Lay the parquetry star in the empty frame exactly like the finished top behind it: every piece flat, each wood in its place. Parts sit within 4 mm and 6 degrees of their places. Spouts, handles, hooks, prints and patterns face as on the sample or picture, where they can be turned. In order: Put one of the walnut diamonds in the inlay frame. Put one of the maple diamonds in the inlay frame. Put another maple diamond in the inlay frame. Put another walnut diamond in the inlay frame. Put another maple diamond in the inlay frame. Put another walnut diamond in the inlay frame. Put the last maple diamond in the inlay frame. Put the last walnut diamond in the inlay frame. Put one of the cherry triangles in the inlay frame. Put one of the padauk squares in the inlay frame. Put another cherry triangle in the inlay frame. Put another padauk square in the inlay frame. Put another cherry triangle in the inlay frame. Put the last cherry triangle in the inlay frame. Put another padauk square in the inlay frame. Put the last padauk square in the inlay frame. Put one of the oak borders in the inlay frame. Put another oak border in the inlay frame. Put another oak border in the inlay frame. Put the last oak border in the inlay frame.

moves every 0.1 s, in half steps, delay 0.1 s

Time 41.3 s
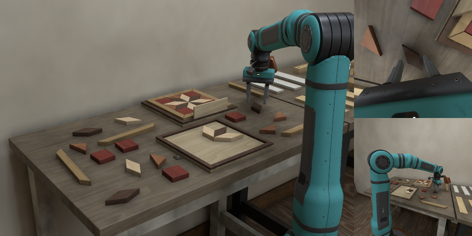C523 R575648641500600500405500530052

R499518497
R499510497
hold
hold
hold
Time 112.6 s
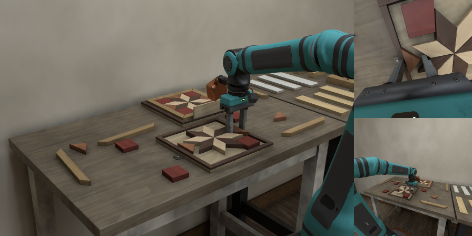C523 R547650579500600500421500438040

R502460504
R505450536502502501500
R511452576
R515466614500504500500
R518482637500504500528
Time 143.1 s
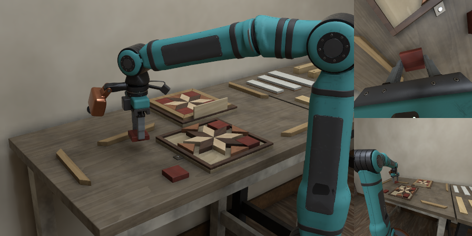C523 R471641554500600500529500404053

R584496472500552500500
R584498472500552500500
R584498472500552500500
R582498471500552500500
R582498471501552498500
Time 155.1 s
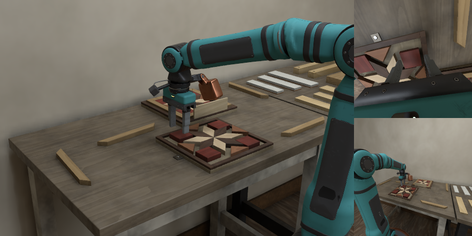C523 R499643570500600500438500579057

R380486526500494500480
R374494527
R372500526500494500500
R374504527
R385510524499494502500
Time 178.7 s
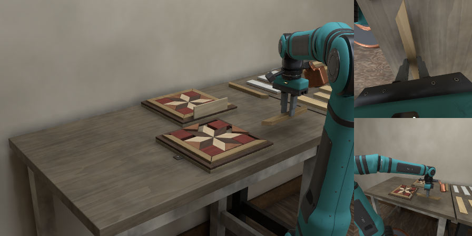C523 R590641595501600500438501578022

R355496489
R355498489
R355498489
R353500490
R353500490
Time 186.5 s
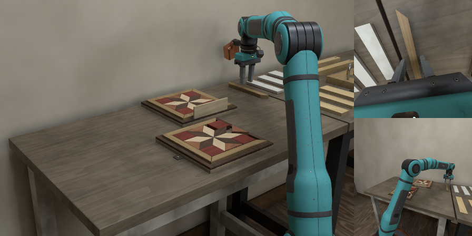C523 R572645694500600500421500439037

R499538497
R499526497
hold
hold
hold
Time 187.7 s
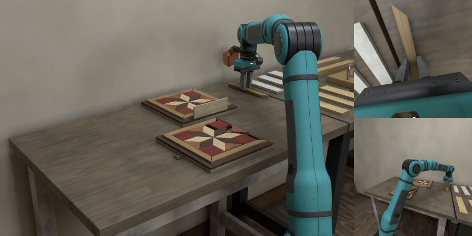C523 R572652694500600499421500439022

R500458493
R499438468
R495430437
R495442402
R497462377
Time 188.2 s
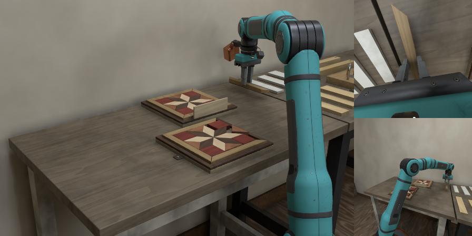C523 R572643689500600500421500439022

R500480362
R502490355
R503494353500500500500
R506496352
R506498352
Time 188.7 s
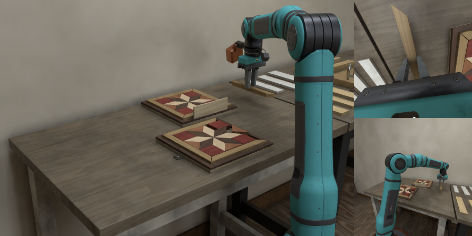C523 R572640665500600500421500439022

R504498351
R501498352
R497496351
R492496353
R484498353
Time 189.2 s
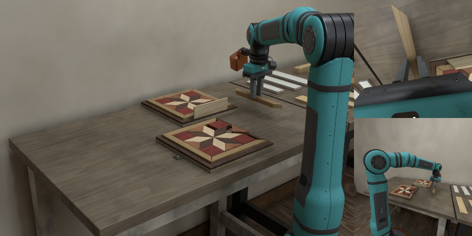C523 R573640634500600500421500439022

R476498355
R470498356
R459498358500498500500
R450498362
R440500367
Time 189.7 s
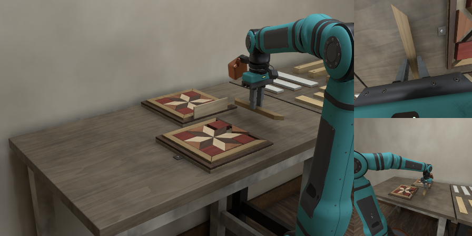C523 R567640607500600500421500439022

R433504375
R435508393
R444512417
R462510448
hold
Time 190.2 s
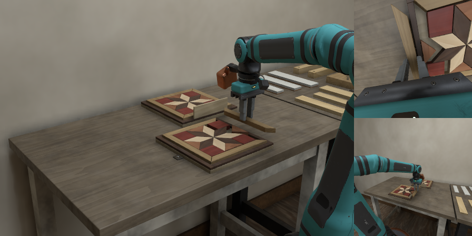C523 R556642585501600500421501438022

hold
hold
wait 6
R502508501
R500518500
R493522493
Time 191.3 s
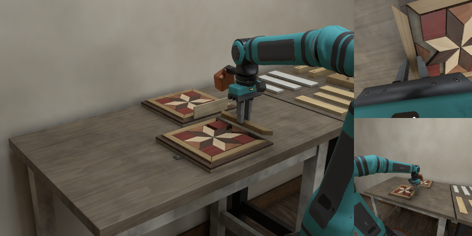C523 R554643584500600500421500438022

R484516485
R477508481
R475502480
R478500482
R484500485500500500507
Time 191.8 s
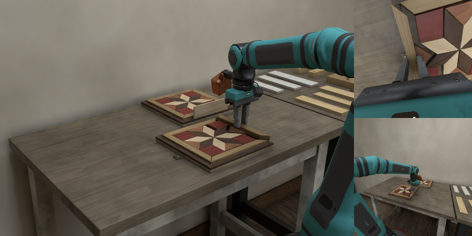C523 R551646581500600500421500438022

R490506489
R496510495
R499510497
hold
hold
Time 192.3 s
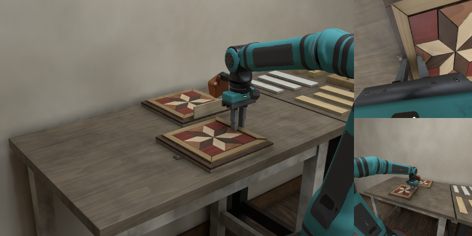C523 R549647580500600500421500438023

hold
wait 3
R501498498500500500510
hold
R501488498
R501472498
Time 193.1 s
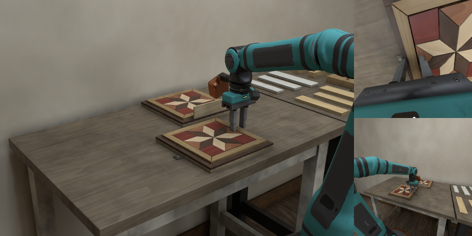C523 R549648580500600500421500438033

R502446497
R505418492500500500493
R512396484
R522380473
R529380462500500500540
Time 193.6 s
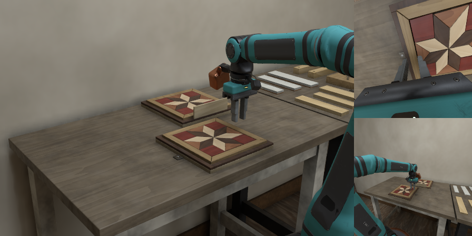C523 R549637579500600500421500438026

R537386453500500500540
R539404449500500500540
R537428453500500500540
R528454463500500500540
R517474477500500500521
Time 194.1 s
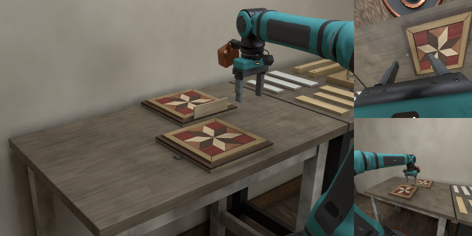C523 R556617571500600500421500438089

hold
hold
hold
hold
hold
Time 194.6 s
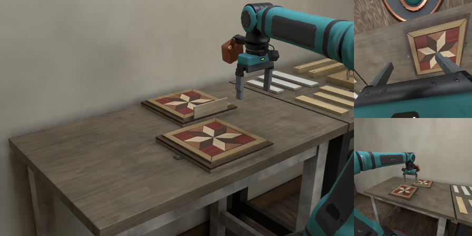C523 R558614568500600500421500438110

hold
hold
hold
hold
hold
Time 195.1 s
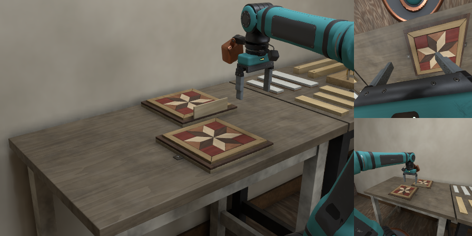C523 R558614568500600500421500438110

done
